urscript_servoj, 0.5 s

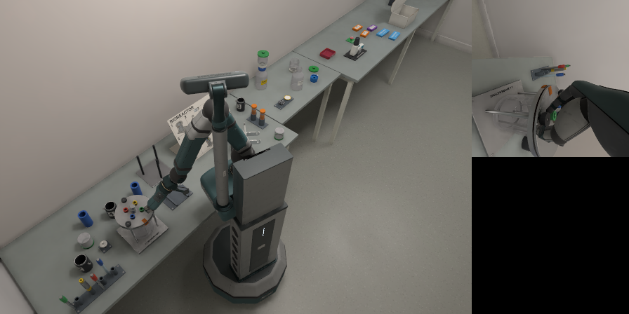R joints -84 14 140 -23 -49, 126 457 203, 49 29 -82, -52 86 -1, 16, tips 15 25 124, 15 68 126, 6 43 74. Torso joints 663. Base. Camera -773 521 1502, 56 -33 -76, -50 -87 0
servoj([-1.4624, 0.2486, 2.4410, -0.3986, -0.8618])
rq_move(213)
set_thumb([0.015, 0.025, 0.124])
set_index([0.015, 0.068, 0.126])
set_middle([0.006, 0.043, 0.074])
set_torso([0.663])
set_base([0.000, 0.000, 0.0000])

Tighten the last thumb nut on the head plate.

rq_move(255)
set_thumb([0.019, 0.064, 0.108])
set_index([0.023, 0.027, 0.107])
set_middle([0.006, 0.043, 0.071])
set_base([0.000, 0.000, 0.0001])
